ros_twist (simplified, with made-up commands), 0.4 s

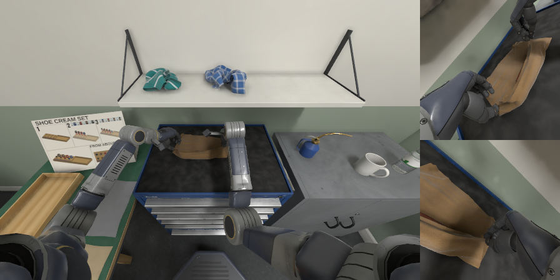R 606 -71 1002, 0 0 -100, 100 0 0, 0, tips 13 46 123, 21 54 126, 4 51 125, -12 47 122, -28 49 109. L 591 179 1020, 15 -11 -98, -82 54 -19, 26, tips 15 -26 124, 21 -68 125, 4 -67 125, -13 -68 122, -28 -70 109. Base. Head 0 46. Camera 115 2 1549, 70 0 -72, 0 -100 0

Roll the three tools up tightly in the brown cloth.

right_twist: {linear: {x: 0.000, y: 0.000, z: 0.000}, angular: {x: 0.00, y: 0.00, z: 0.00}}
right_gripper: {position: 0.000}
right_thumb: {thumb_x: 0.000, thumb_y: 0.000, thumb_z: 0.000}
right_index: {index_x: 0.000, index_y: 0.000, index_z: 0.000}
right_middle: {middle_x: 0.000, middle_y: 0.000, middle_z: 0.000}
right_ring: {ring_x: 0.000, ring_y: 0.000, ring_z: 0.000}
right_little: {little_x: 0.000, little_y: 0.000, little_z: 0.000}
left_twist: {linear: {x: -0.004, y: -0.002, z: -0.060}, angular: {x: 0.16, y: 0.23, z: 0.14}}
left_gripper: {position: 0.026}
left_thumb: {thumb_x: 0.000, thumb_y: 0.000, thumb_z: 0.000}
left_index: {index_x: 0.000, index_y: 0.000, index_z: 0.000}
left_middle: {middle_x: 0.000, middle_y: 0.000, middle_z: 0.000}
left_ring: {ring_x: 0.000, ring_y: 0.000, ring_z: 0.000}
left_little: {little_x: 0.000, little_y: 0.000, little_z: 0.000}
cmd_vel: {linear: {x: 0.000, y: 0.000}, angular: {z: 0.000}}
head: {pan: 0.00, tilt: 0.00}
